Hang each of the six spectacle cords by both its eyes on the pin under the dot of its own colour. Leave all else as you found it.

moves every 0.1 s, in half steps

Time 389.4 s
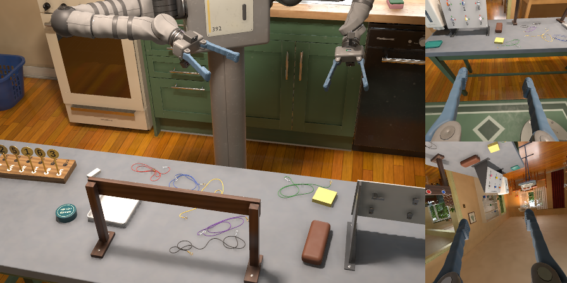C537 R499695605574523437565499576124e369676663 L605748652477547415408517534124e646655756

R500500500500500500460 L500500500500500500460
R496504494506504496460 L481498488491512490460
R489510485516508492460 L451496467478534476460
R479522467534516480500 L418494447463556454500
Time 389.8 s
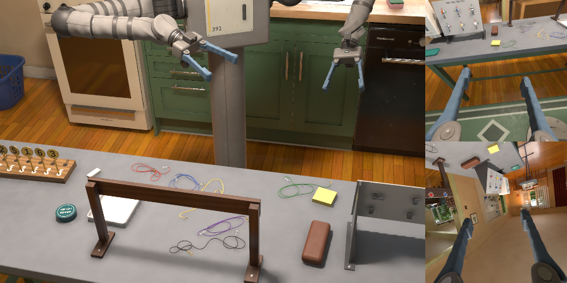C537 R498695603573524436567494574095e369676663 L600748649472544415413527542101e647657756

R467534450552526467460 L395494433450570438460
R457544435568536455466 L389494428440576426460
R451552424576544447500 L391498427435576417460
R448556420579548444500 L403502430432572412460
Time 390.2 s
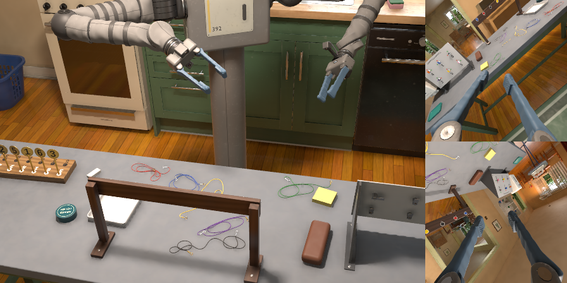C537 R491702593567531433572452550050e368679663 L583748638452532418456571554030e653678750

R447556418580552442500 L416510431432568407465
R446556420578554441500 L427514431435566404500
R446556420576556441500 L438518429436562402500e486640449
R446556420573558439500 L445520423439560401500
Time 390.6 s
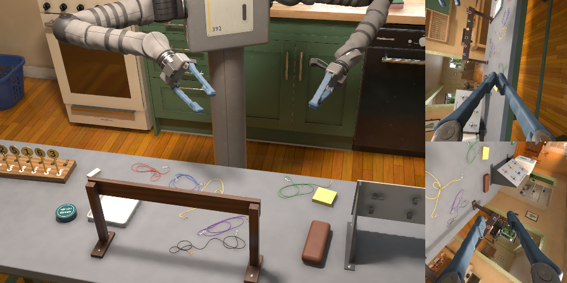C537 R483712580559541430558418500050e369682662 L571750626440533427519594527000e653702743

R446556420571562438500 L446522420439560401500
R446556420569564437500 L442524414440564400500
R446556420568566435500e518510477 L436524409440568398500
R445556419566570434500 L430524408443572397500
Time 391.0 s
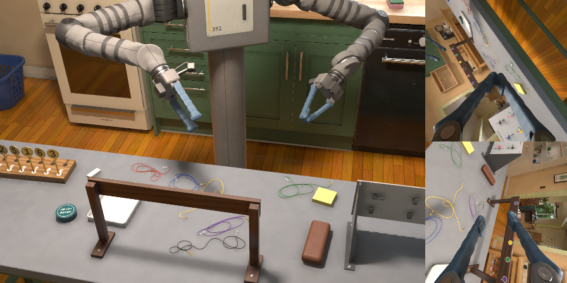C537 R475720568551548429524413457050e371685659 L563753614437542435564575487000e647721728

R445556419564572433500 L425524409448576394500
R445556419561574434500 L425524409451578393500
R445558419559576436500 L429520410456580391500
R446556420557578435500 L437512416460580391500
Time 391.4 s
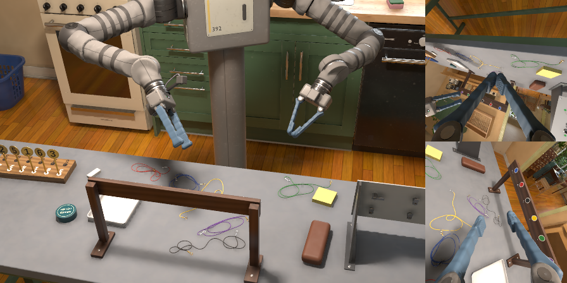C537 R466729555541557429470435430050e375687654 L550757599442562447577520439000e636728701

R446556420555580434500 L447502418465580390500
R446554422553580435500e537512463 L455486421468580389500
R447552424547580437500e539510464 L456466422470580388500
R454546433541572448500 L455452432475574399500
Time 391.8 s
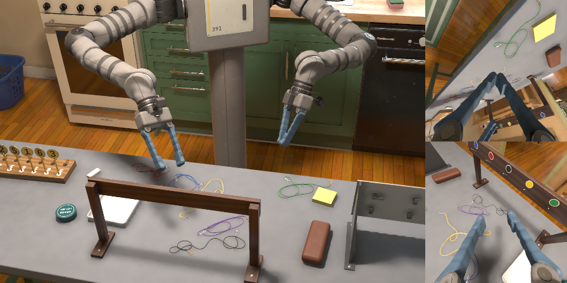C537 R458738542532565431423476441050e381689648 L542756586464582455537468413000e622719675

R465536449530558458500 L448446448481562421500
R477522467520538473500 L446448463486550440500
R487512484510522487500 L446452474490542457500
L454462481492532467500
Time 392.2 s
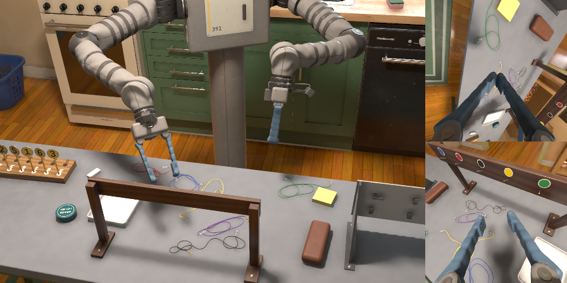C537 R453743535527569433407500462050e385690645 L533747578485588455489453412000e607708660

L467474486496522479500
L480484492496514488500
hold
L496496498499502497500
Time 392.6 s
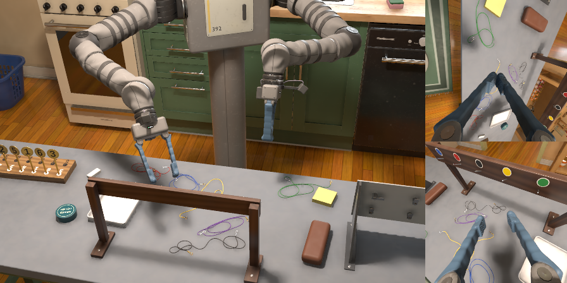C537 R453743535526570433407500463050e385690644 L529744577488588455478453415000e602704656

hold
hold
hold
L485508500
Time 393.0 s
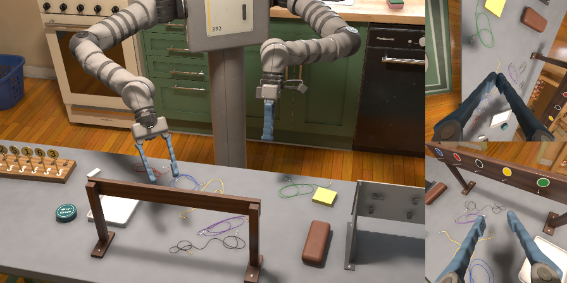C537 R453743535526569433407500463050e385690644 L529744577488588455478453415000e602704656

L468514500
L437528500
L414538499
L392546499
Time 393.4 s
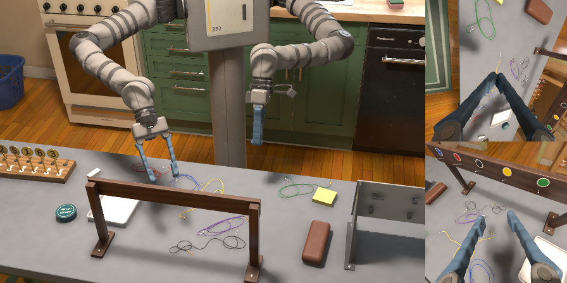C537 R453743535526570433407500463050e385690644 L521748576488588455478453414000e596705653

L380552498
L373552498
L373554500
L377552499
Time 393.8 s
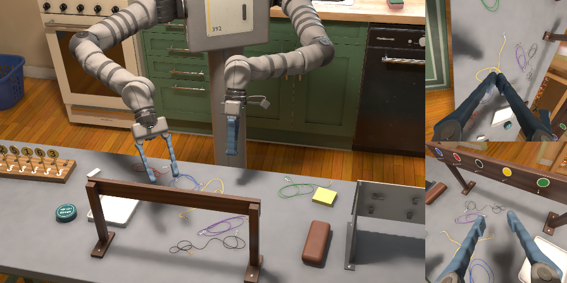C537 R453743535526570433407500463050e385690644 L501756576488589455478454414000e579709649

L385548500
L405540500
L429530499
L460518499
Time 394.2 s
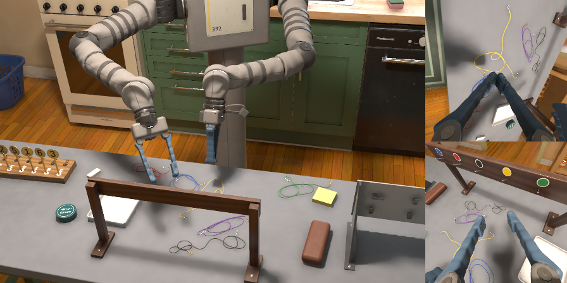C537 R453743535526570433407500463050e385690644 L485763576489589455478454414000e564711648

hold
hold
hold
hold
L502514494
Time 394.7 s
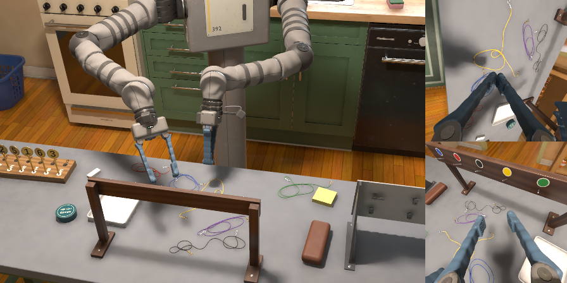C537 R453743535526569433407500463050e385690644 L482764576488588455478453414000e562712648

L506534490
L510562480
L514580476
L514582476
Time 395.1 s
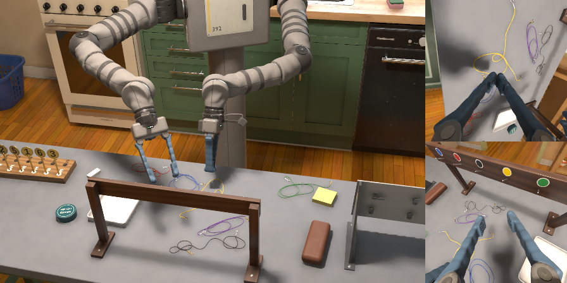C537 R453743535526569433407500463050e385690644 L483770574488588455478453414000e561716649

L513572479
L507554488
L505538493
L501528498
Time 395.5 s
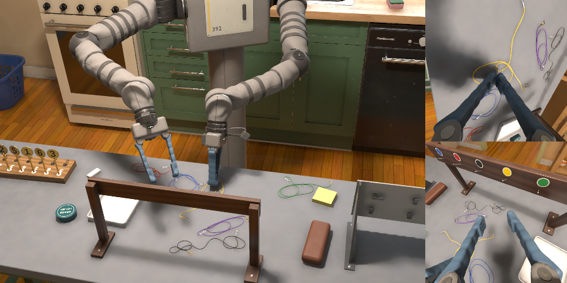C537 R453743535526569433407500463050e385690644 L485782571488588455478453414000e559720651

L500520500
L497516501
hold
L500506500
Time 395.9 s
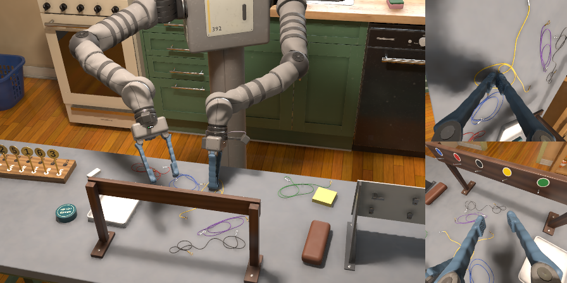C537 R453743535526569433407500463050e385690644 L485785571488588455478453414000e558721652

hold
hold
L507502505500502500500
L513502512500506500500
L525502523500514500500
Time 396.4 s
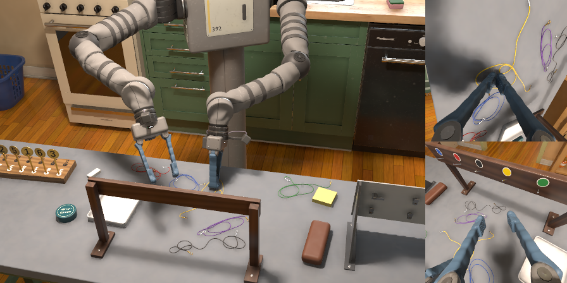C537 R453743535526569433407500463050e385690644 L486785572487588455476453415000e560722652

L535502532500520500500
L542502541500520500500
L545502549503518499500
L542502556503506499500
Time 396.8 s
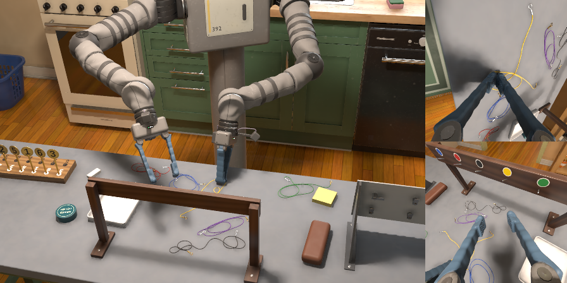C537 R453743535526569433407500463050e385690644 L492785578482588456468452418000e572724653

L534502559503494499500
L527502561502484501500
L521502560503478499500
L517502554503480499500
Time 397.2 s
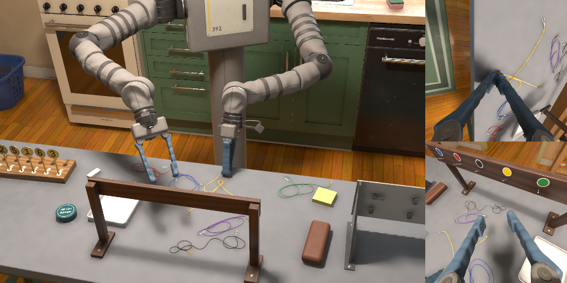C537 R453743535526569433407500463050e385690644 L497785588486588454474452416000e580726655

L514502545503486499500
L509502532
L506502522
hold
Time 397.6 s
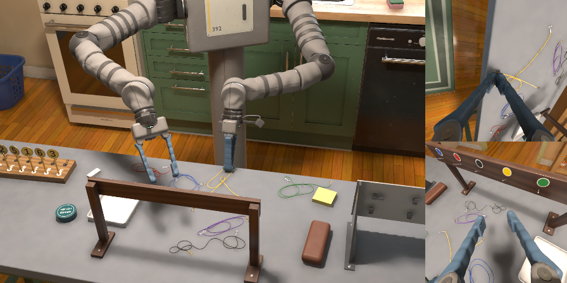C537 R453743535526569433407500463050e385690644 L498785592488588454478453415000e582727657

hold
hold
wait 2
L500494496
L499488493500500500520
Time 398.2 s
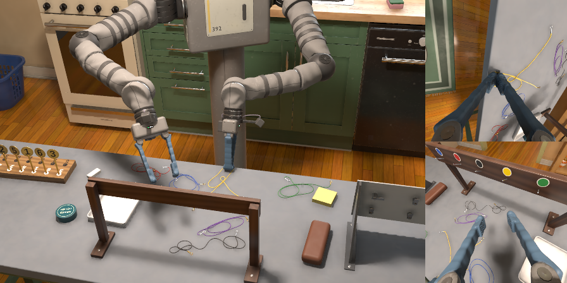C537 R453743535526569433407500463050e385690644 L498785593488588455478453414000e583727657

L500478496
L500474504
L504480521e514486497
L509492532
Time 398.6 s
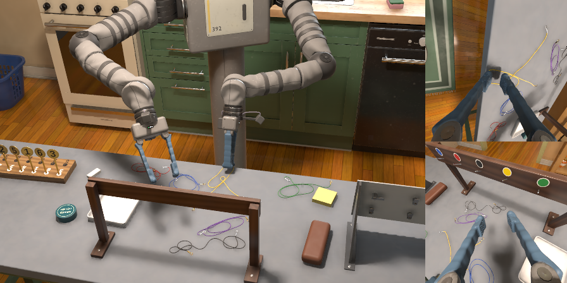C537 R453743535526569433407500463050e385690644 L498782593488588455478453414019e583725656

L508510529
L503524519
L501530507
L501526503
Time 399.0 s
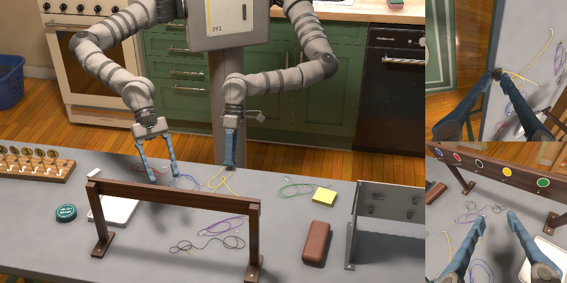C537 R453743535526569433407500463050e385690644 L499784597488588454478453415020e585726657

L500518500
L500514500
hold
hold
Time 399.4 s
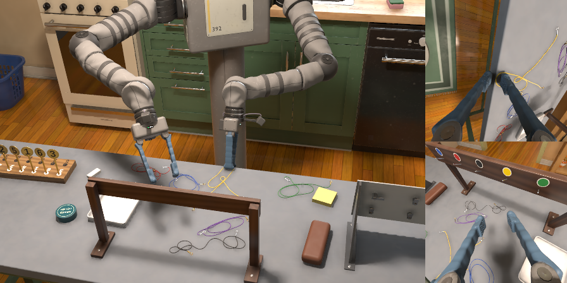C537 R453743535526569433407500463050e385690644 L499787597488588455478453415020e585728658

hold
L500500500500500500480
hold
hold
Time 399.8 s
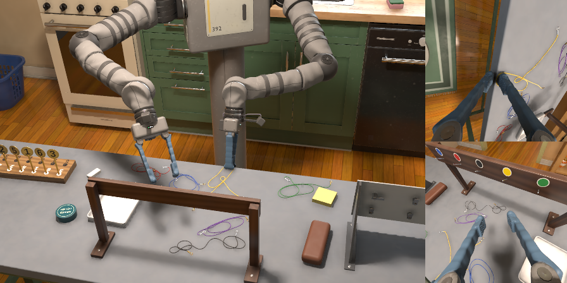C537 R453743535526569433407500463050e385690644 L499787597488588454478453415004e585728658

hold
hold
hold
hold
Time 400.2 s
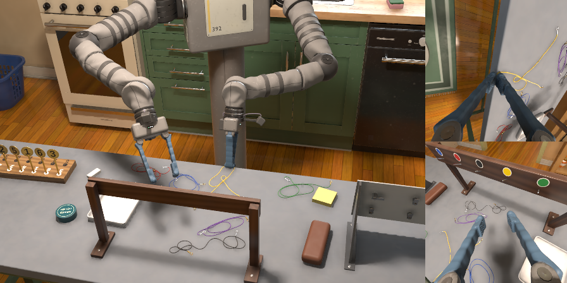C537 R453743535526569433407500463050e385690644 L499787598488588454478453415000e585728658

R501500498 L500498500
L500490500
L498478495
R500500500 L497466486497500501500
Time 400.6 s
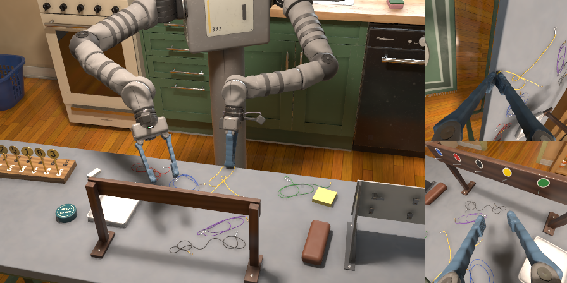C537 R453743535526569433407500463050e385690644 L499785597488588455478453415000e585727657

L491454459496502500500
L484448433493506501500
L476442406490508503500
L471440391490510504500
